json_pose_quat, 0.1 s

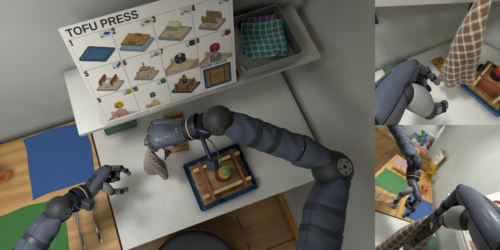R 545 -63 393, 10 36 -93, 24 90 37, 0, tips 6 45 124, 18 44 123, 6 46 62, -10 43 56, -22 42 51. L 520 63 220, -32 -60 -74, -89 46 1, 21, tips 15 -22 124, 16 -73 126, 6 -43 75, -10 -40 67, -21 -39 60. Base. Camera 350 -78 1180, 27 -12 -96, -38 -92 1
{"right": {"position": [0.545, -0.063, 0.393], "rotation": [0.025, 0.128, 0.973, 0.188], "gripper": 0.000, "thumb": [0.006, 0.045, 0.124], "index": [0.018, 0.044, 0.123], "middle": [0.006, 0.046, 0.062], "ring": [-0.010, 0.043, 0.056], "little": [-0.022, 0.042, 0.051]}, "left": {"position": [0.520, 0.063, 0.220], "rotation": [0.313, 0.487, -0.794, 0.186], "gripper": 0.021, "thumb": [0.015, -0.022, 0.124], "index": [0.016, -0.073, 0.126], "middle": [0.006, -0.043, 0.075], "ring": [-0.010, -0.040, 0.067], "little": [-0.021, -0.039, 0.060]}, "base": [0.000, 0.000, 0.000]}

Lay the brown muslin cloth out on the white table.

{"right": {"rotation": [0.018, 0.091, 0.978, 0.189], "thumb": [0.017, 0.061, 0.120], "index": [0.020, 0.034, 0.119], "middle": [0.006, 0.044, 0.063], "little": [-0.021, 0.041, 0.051]}, "left": {"position": [0.527, 0.056, 0.216], "rotation": [0.333, 0.478, -0.788, 0.200], "gripper": 0.022, "thumb": [0.015, -0.021, 0.124], "index": [0.015, -0.073, 0.126], "middle": [0.006, -0.044, 0.074], "ring": [-0.011, -0.040, 0.066]}}
